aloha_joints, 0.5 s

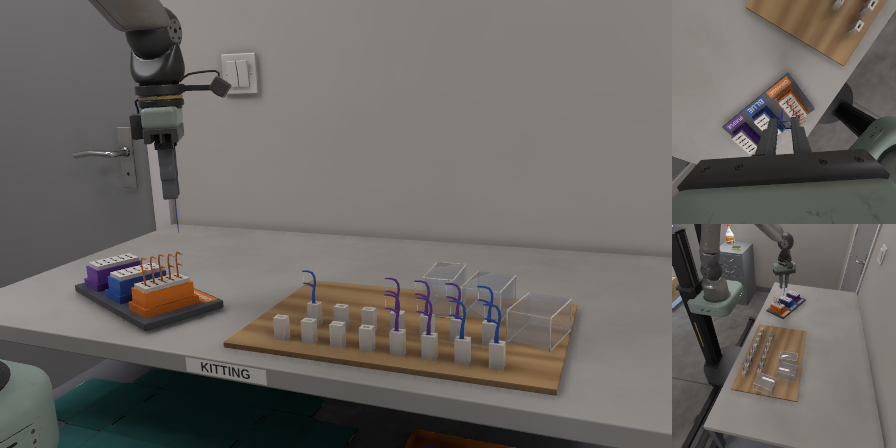R joints 11 10 12 116 -3 55 60, 454 -3 187, 0 -1 -100, -84 -54 1, 19. Torso joints 521. Base. Camera -343 -639 359, 88 41 -23, 41 -91 -5
[0.189, 0.170, 0.205, 2.027, -0.056, 0.954, 1.050, 0.17, 0.521, 0.000, 0.000, 0.000]

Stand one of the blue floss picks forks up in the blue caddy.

[0.143, 0.298, 0.361, 1.972, -0.155, 0.908, 0.728, 0.15, 0.521, 0.000, 0.000, 0.000]
